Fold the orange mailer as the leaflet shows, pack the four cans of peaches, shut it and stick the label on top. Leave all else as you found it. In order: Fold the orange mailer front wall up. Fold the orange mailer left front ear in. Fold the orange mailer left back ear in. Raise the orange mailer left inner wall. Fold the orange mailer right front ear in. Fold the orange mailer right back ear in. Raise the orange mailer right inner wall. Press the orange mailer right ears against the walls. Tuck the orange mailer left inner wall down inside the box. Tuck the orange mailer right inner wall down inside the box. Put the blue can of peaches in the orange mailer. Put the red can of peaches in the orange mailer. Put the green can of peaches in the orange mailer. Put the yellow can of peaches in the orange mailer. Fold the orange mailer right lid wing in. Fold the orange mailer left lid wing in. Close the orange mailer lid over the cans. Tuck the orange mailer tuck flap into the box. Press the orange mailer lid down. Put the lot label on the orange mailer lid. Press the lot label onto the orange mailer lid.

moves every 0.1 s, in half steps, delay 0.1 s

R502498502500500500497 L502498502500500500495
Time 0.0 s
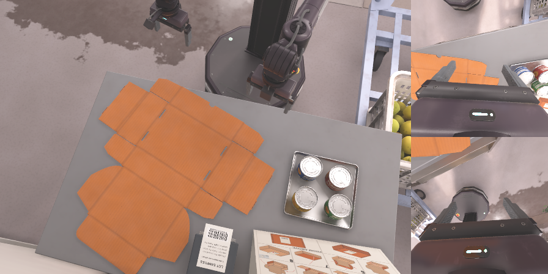C569 R470760438500600500414500551110e501694523 L542747371500600500586500449110e589693449

R513490517505496507500 L502494509493504494500
R530476539511488515494 L502486519480510487490
R543464556512484521500 L502480527473514482500
R552460563509482523496 L503478533471516481495
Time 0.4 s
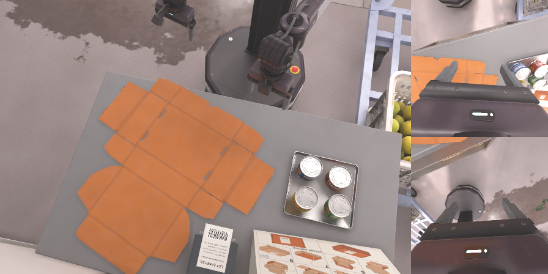C569 R475755445490599506411488544104e493693532 L542745374508599488582486444100e599693448

R553458559505480522500 L501478533473518484500
R550456550502478521495 L499480533474520486493
R547456539493478521500 L497478532474522486500
R545456528488478518497 L499476534476524489492
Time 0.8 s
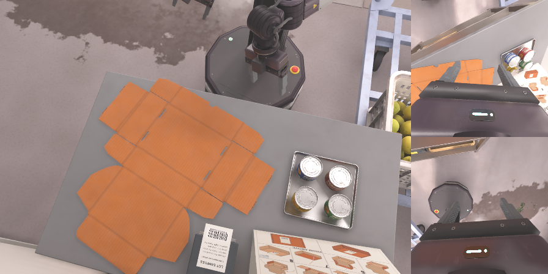C569 R486746456472596502409473530095e471686540 L542740381517592465570464438088e615688439

R539458517484478515500 L498472538475526491500
R533460507481480512496 L495472542477528495492
R525464497479480512500 L495474542478528497500
R521466488479478510497 L493474541482530498492
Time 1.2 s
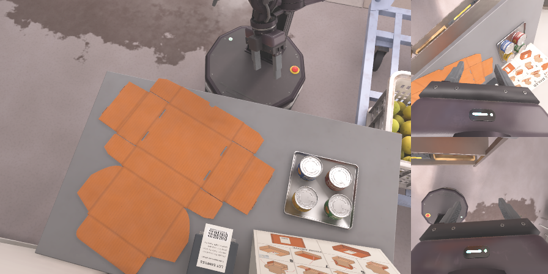C569 R494738459463592484408466519088e452676532 L541734390512583446554449433072e624677423

R516468481479478510500 L491474541484532500500
R513470476478478507496 L489474541485534503491
R511470470480476506500 L491474541489536504500
R508472465482476506497 L491476541491536504492
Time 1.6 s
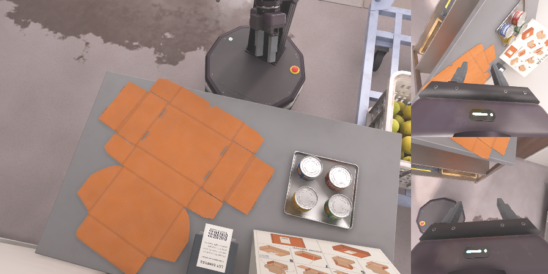C569 R496731454462585463408463509081e441665517 L539729398496576435537441428055e625663408

R505474458483474504500 L491478539493536503500
R501474451483472502496 L491480539497536503491
R496476446487472501500 L491482539502536502500
R492478443490472500497 L494484536502536500493
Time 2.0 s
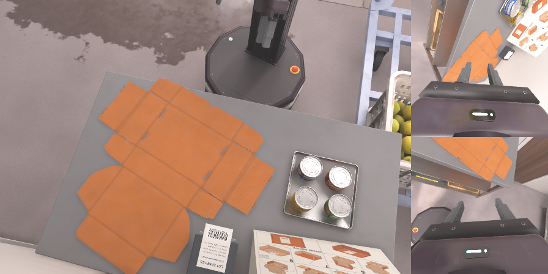C569 R497725443469578446408460494074e435653503 L537724406476574437518440422038e620647397

R489480440494470499500 L497486534504536499500
R487482436497468497500 L497486532509536496492
R485486435501468494500e485458501 L499490531512534492500
R485486435504470493495e489468506 L502492527514534491494
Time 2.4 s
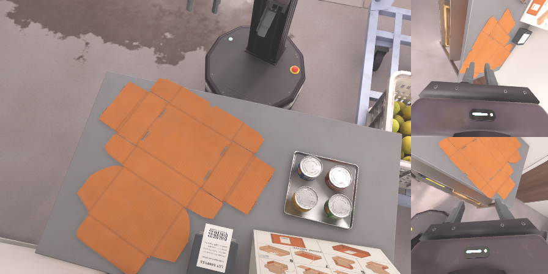C569 R494722428485577438411462474071e431641499 L536721413462578450494444417023e617634392

R485488439506472491500e493474503 L501492525517532489500
R485490439508472490500e495474493 L501494523519530488495
R484492443510472490500 L504496519519528486500
R483492445513472488497 L502496517520526484497
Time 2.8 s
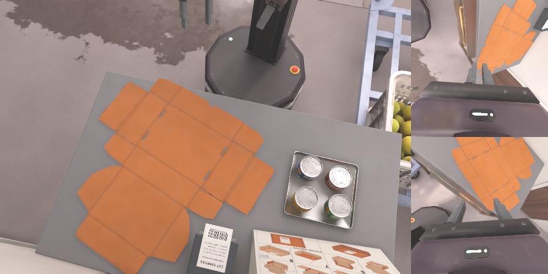C569 R491720414504582442417471453066e430635498 L536720417460587471470457415012e624632393

R484494449515474487500 L502496517522524482500
R486494452515474487500 L505496515523522480500
R486494454515474489500 L505496515523522480500
R485494456515476487497 L505496513523520480492
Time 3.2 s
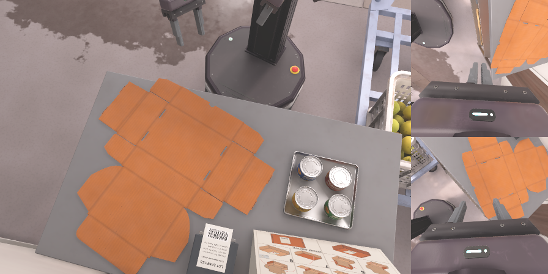C569 R487719403522587455426485434063e431632492 L537719420470595493450478416008e620628392

R487494456517478487500 L507496514523520480500
R488494461517478487500e528484439 L507496514525520481500
R492494472512482490500 L506498511519514486500
R496496489505492495500 L503498505508506493500
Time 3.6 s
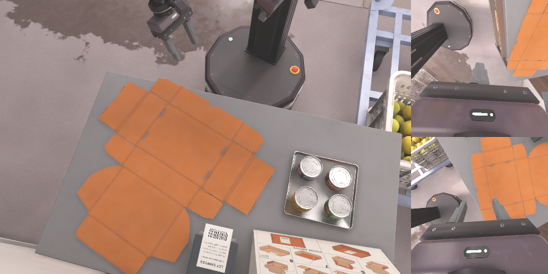C569 R484718394536588470437499422060e436629481 L538719422483598513438499422000e615626390

L501498504
hold
hold
hold
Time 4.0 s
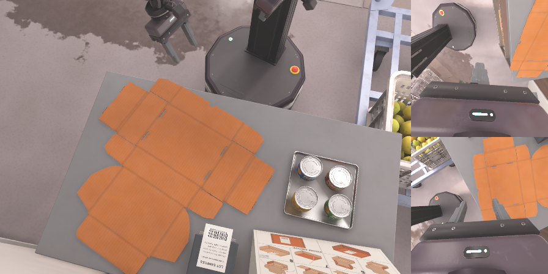C569 R484718394537588471437500422060e436629481 L538718423483598513437500422000e615626390

hold
B505499501
B513499504
B521498506
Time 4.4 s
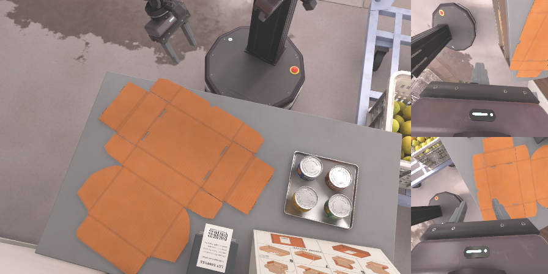C569 R484718392537588470438500422060e435629478 L538718421483598513437499422000e614626388

B527497508
B534496510
B539495511
B542495512
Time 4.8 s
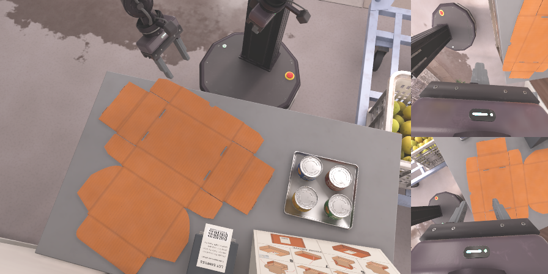C569 R478718377538588472440500420060e427629463 L531719408483598513440500420000e608626378

B543495513
B543495513
B541495512
B538496511
